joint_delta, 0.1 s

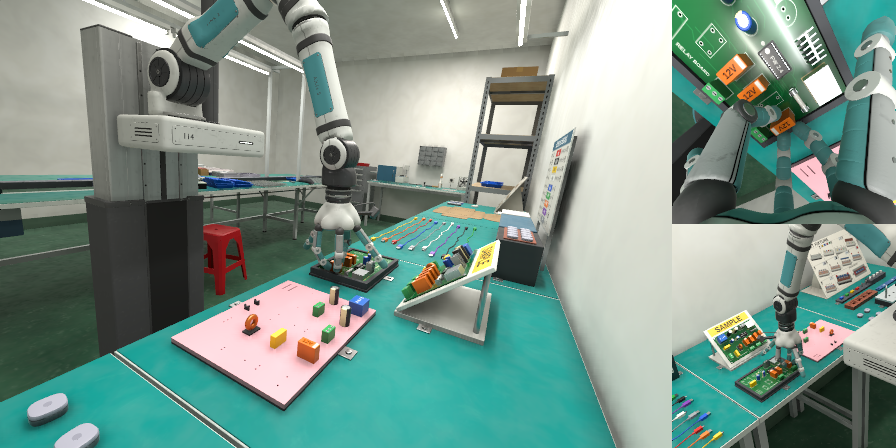R joints -8 48 112 7 18 92, 529 78 29, 3 4 -100, 0 -100 -4, 22, tips 0 -19 146, 107 -35 134, 11 15 147, -11 15 147, -110 -36 131. Torso joints 781. Base. Camera 850 -523 275, -47 86 -22, 86 50 9

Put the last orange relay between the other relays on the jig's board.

R500500500500500500501t500500500i504499496m500499500r500500500l497500498 B500500500
